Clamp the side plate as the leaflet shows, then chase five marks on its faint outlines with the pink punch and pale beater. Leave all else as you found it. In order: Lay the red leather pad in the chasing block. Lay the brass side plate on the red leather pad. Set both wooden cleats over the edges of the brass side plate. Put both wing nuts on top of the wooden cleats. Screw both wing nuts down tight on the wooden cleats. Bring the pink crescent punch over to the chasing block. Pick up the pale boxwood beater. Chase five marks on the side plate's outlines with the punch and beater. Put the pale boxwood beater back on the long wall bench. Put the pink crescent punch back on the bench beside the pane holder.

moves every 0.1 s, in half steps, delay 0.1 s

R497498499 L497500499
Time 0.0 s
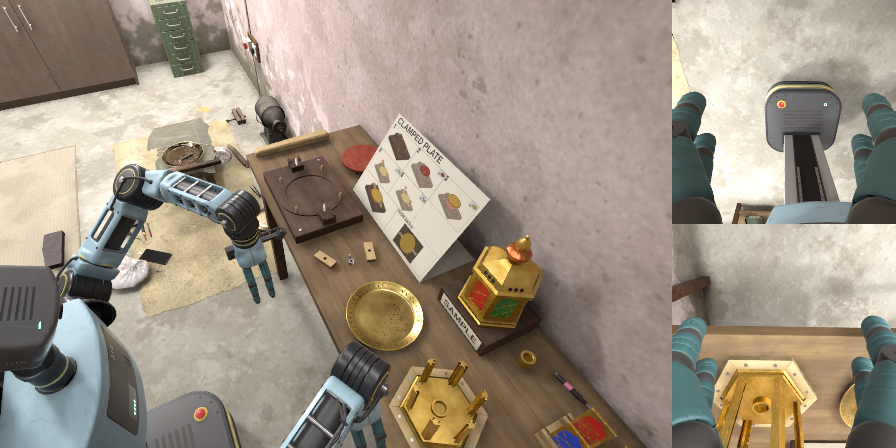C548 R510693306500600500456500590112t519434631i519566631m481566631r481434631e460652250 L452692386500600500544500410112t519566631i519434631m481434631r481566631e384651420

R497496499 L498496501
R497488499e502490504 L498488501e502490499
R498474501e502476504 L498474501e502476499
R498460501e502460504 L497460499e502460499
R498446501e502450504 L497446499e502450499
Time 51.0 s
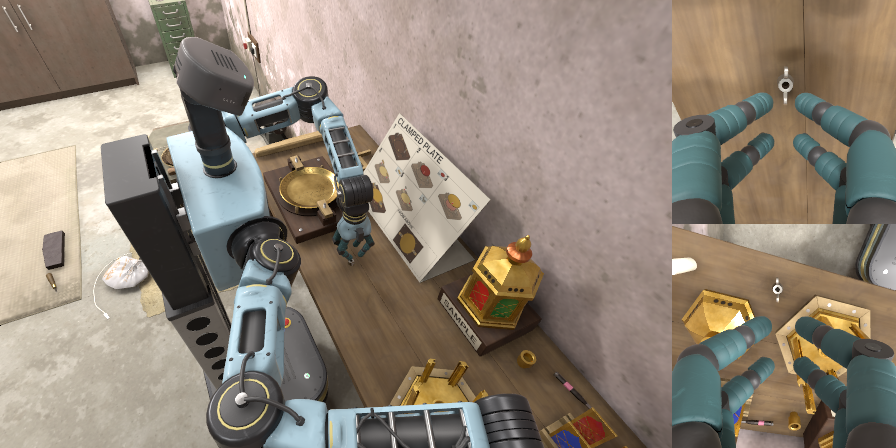C548 R550678283499600501435499576017t519483631i519516631m481516631r481484631e474628288 L512704416500600501594500533015t519516631i519484631m481484631r481516631e484631484

R496638500499492498500
R496630500499492498500
R496594500
hold
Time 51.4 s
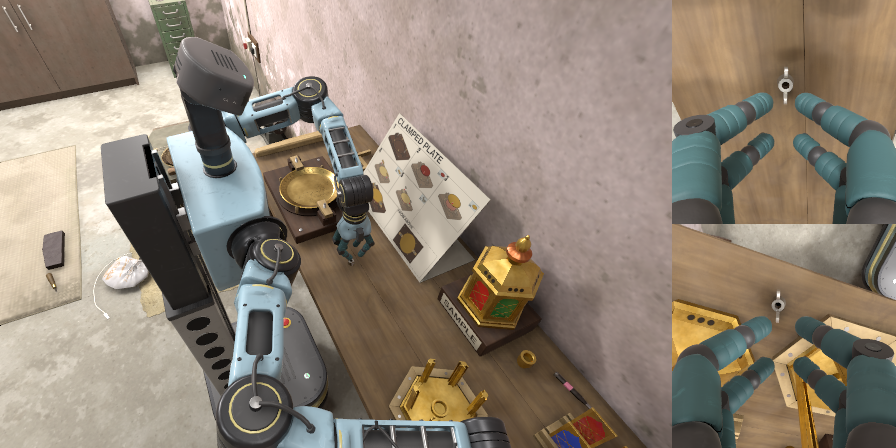C548 R550700282499600500432499573017t519483631i519516631m481516631r481484631e475630287 L512704416500600501594500533015t519516631i519484631m481484631r481516631e484631484

R496518502
hold
hold
hold
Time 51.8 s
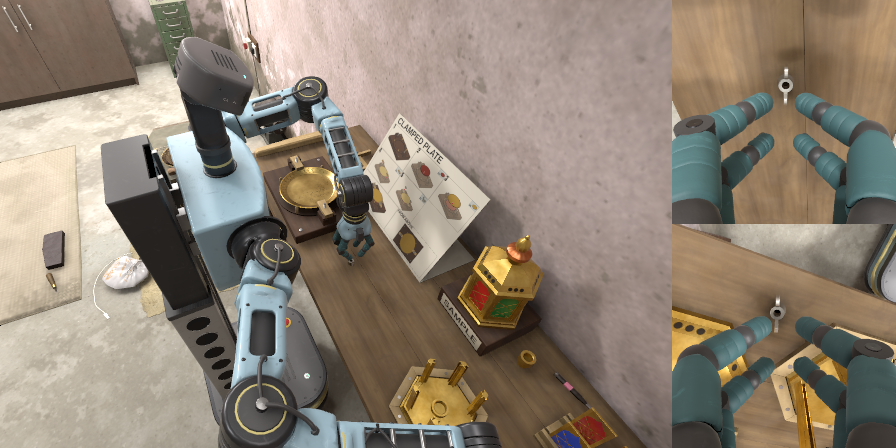C548 R550704283500600500431500572017t519483631i519516631m481516631r481484631e475631287 L512704416500600501594500533015t519516631i519484631m481484631r481516631e484631484

hold
hold
L497498504
R497498504
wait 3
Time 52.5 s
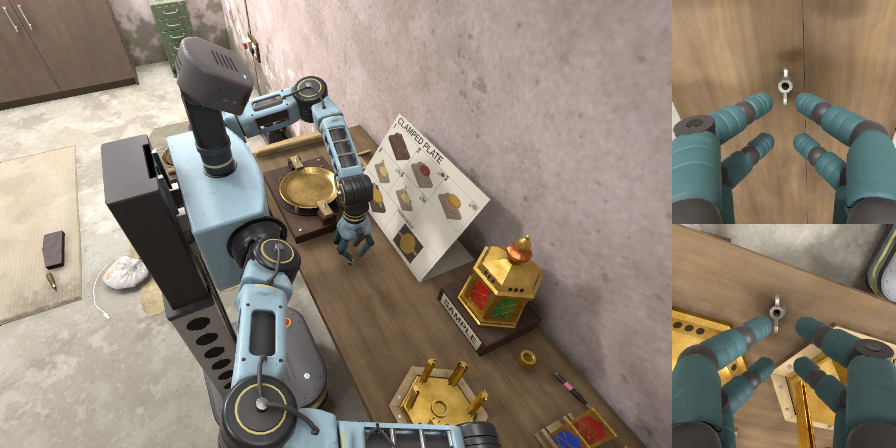C548 R550704283500600500431500572017t519483631i519516631m481516631r481484631e475631287 L512704416500600501594500533015t519516631i519484631m481484631r481516631e484630484

R498524492500508500500 L496526511
R498548483500514500500 L496552518498498501500
R497568481500514500500 L496572518
R498568487t500505500i500495500m500495500r500505500 L496572513t500496500i500504500m500504500r500496500
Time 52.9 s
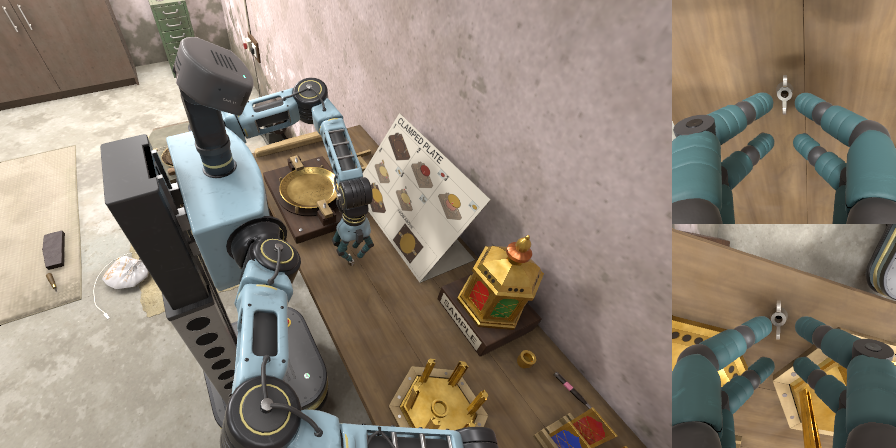C548 R550709281500600500434500575017t519483631i519516631m481516631r481484631e476631287 L512709417500600500594500534015t519516631i519484631m481484631r481516631e484632485

R497552495499506498500 L497554508
R496534497t500505500i500495500m500495500r500505500 L496534504t500495500m500505500
Rt500505500i500495500m500495500r500505500 L496518502t500495500i500504500m500505500r500496500
Rt500505500i500495500m500495500r500505500 Lt500495500i500504500m500504500r500496500
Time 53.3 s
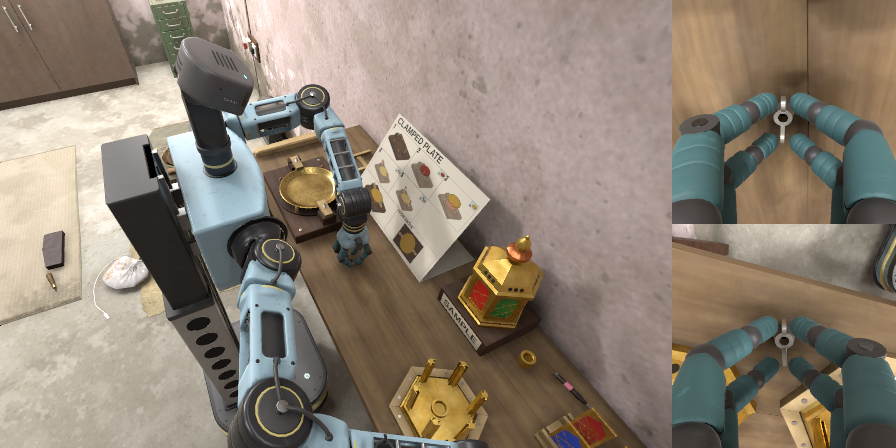C548 R550717280500600500437500578007t519489631i519512631m481511631r481489631e479633287 L512717419499600500594501534007t519511631i519488631m481488631r481512631e484637486

Rt500505500i500495500m500495500r500505500 Lt500495500m500505500
Ri500497500m500499500r500501500 Lt500495500i500504500m500505500r500496500
Rt500512493i500482490m500482490r500519490 Lt500501500i500499500m500500501r500498500
Rt500523485i500466475m500466475r500534475 Lt500489494i500518491m500517491r500483491
